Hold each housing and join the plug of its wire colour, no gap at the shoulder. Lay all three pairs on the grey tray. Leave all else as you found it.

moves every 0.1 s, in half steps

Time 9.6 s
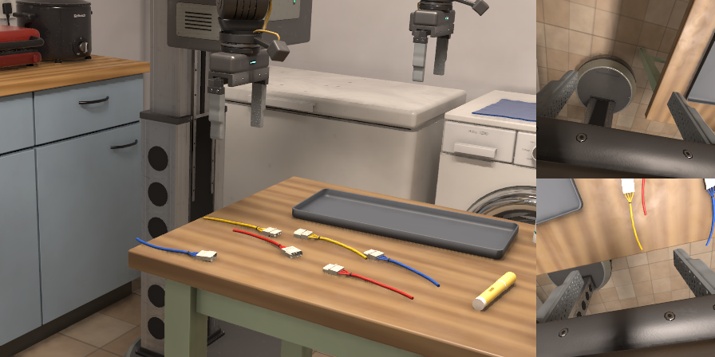C517 R490577566500600500449500414110e439474568 L581561637500600500449500414110e570462697

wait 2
R498498498
R496498496500498498500
R495498494500494498500
R493496491500492498500
R493494489500492496500
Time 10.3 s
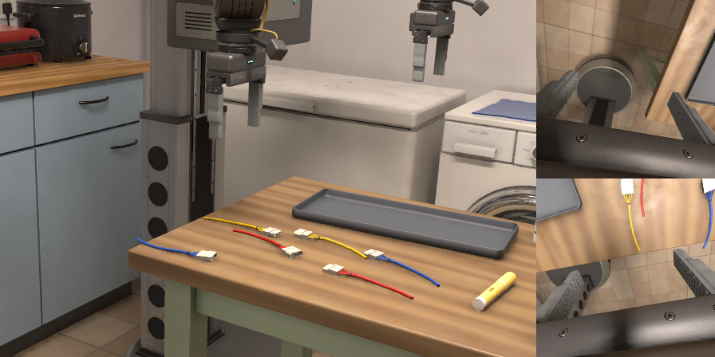C517 R489576564501600500452501412110e436474569 L581561637500600500449500414110e569462697

R491496489500490494500
R489496487502488494500
R489496487502486494500
R489496487503482492500
R489498487503480490500
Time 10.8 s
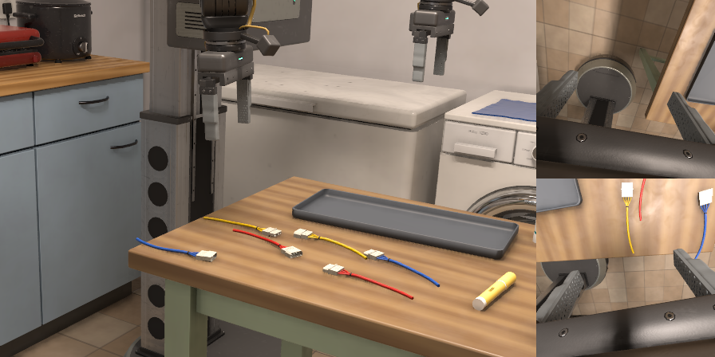C517 R487575561507600503464505407110e427478570 L581561637500600500449500414110e569462697

R491500487501478488500
R493504489501474488500
R495506492503470486500e463532505
R500508494503470484500e464544503
R506510496503466482500e468548501
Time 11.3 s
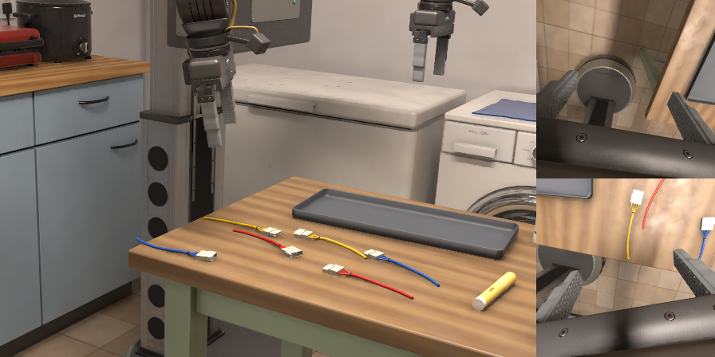C517 R485576558519598508489511401110e417487571 L581561637500600500449500414110e570462697

R512512499501462482500e476552498
R518512501500460480500e484556497
R526514506500458478500e490558495
R533512509498454476500e498556494
R539512509496450474500e505552492
